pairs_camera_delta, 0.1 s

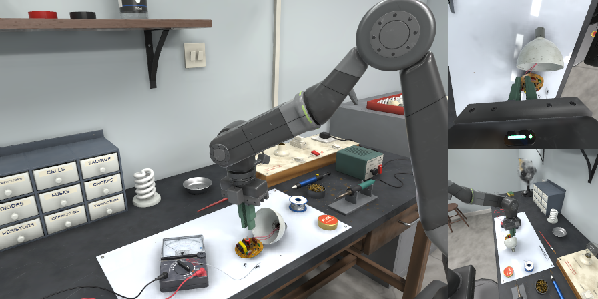R 60 186 808, 13 94 32, 77 11 -63, 9. Camera 500, -3 -94 -33

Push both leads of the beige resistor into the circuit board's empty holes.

position x=+0 y=-1 z=-1 rotation rx=+0.0 ry=+0.0 rz=-0.1 grip=+1
